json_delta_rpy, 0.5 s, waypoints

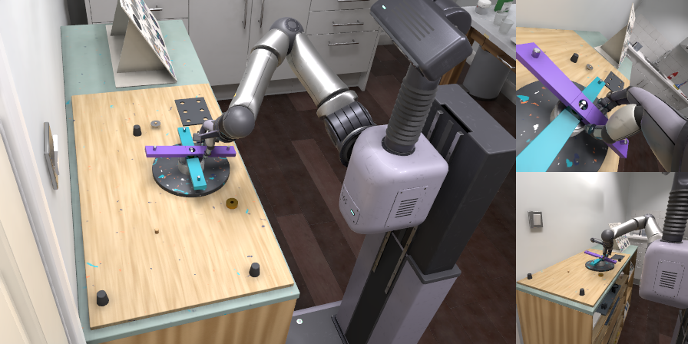R 390 -290 77, 21 -7 -97, -1 -100 7, 24, tips 13 20 104, 21 57 106, 5 58 105, -8 37 47. Base. Camera 620 656 898, -28 -69 -67, -95 30 9

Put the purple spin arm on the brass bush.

{"arm": {"position": {"x": 0.6, "y": 1.8, "z": -8.8}, "rotation": {"roll": 0.1, "pitch": 0.9, "yaw": -1.6}, "grip": 0.12, "thumb": {"thumb_x": 2.4, "thumb_y": 23.2, "thumb_z": -7.3}, "index": {"index_x": -2.9, "index_y": -13.8, "index_z": -4.1}, "middle": {"middle_x": 0.1, "middle_y": -9.5, "middle_z": -4.0}, "ring": {"ring_x": 0.0, "ring_y": -0.5, "ring_z": 0.4}}, "base": {"forward": -0.1, "left": 0.0, "turn_left": 0.0}}
